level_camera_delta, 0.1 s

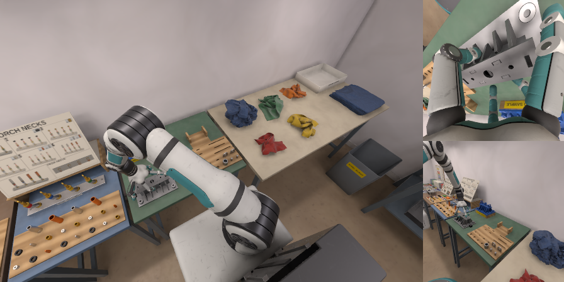R -329 859 398, 26 96 8, -53 8 84, 80, tips 0 -48 146, 105 -34 136, 28 38 146, -29 38 147, -105 -34 136. Base. Camera 1733, 0 78 62, 100 0 0

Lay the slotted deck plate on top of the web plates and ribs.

R500501501500500499509t500499500i507498495m506507501r500501500l492498494 B500500500
